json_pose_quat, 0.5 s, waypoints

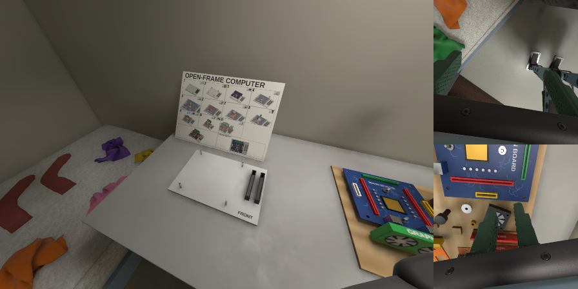R 350 -644 154, 0 0 -100, 97 -23 0, 23. L 358 461 103, -1 0 -100, 0 -100 0, 110. Base. Camera 221 -14 440, 74 -13 -66, -17 -99 0
{"right": {"position": [0.350, -0.644, 0.154], "rotation": [0.000, 0.783, 0.622, -0.001], "gripper": 0.023}, "left": {"position": [0.358, 0.461, 0.103], "rotation": [0.002, 1.000, -0.001, -0.003], "gripper": 0.110}, "base": [0.000, 0.000, 0.000]}

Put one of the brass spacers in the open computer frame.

{"right": {"position": [0.252, -0.694, 0.104], "rotation": [-0.001, 0.673, 0.740, 0.002]}, "left": {"position": [0.358, 0.460, 0.102], "rotation": [0.002, 1.000, 0.000, -0.004]}}
